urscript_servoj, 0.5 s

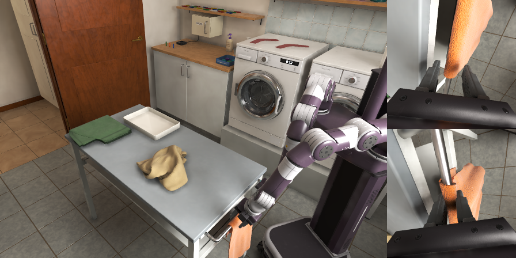R joints -36 68 39 60 -57 30 61, 422 -40 760, 21 -37 -91, -45 79 -43, 22. L joints -5 90 -6 68 57 24 -18, 586 67 792, 21 -37 -91, -45 79 -42, 45. Torso joints 811. Base. Camera 1023 706 1727, -28 -80 -54, -95 32 2
servoj([-0.6347, 1.1804, 0.6722, 1.0403, -0.9949, 0.5280, 1.0598]) # right
rq_move(195) # right
servoj([-0.0835, 1.5683, -0.1077, 1.1843, 1.0035, 0.4271, -0.3088]) # left
rq_move(132) # left
set_torso([0.811])
set_base([0.000, 0.000, 0.0000])

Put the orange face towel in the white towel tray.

servoj([-0.6349, 1.1825, 0.6709, 1.0395, -0.9933, 0.5255, 1.0573]) # right
rq_move(203) # right
servoj([-0.1011, 1.6948, -0.1383, 1.0323, 0.9101, 0.4535, -0.1882]) # left
set_base([0.000, 0.000, -0.0002])
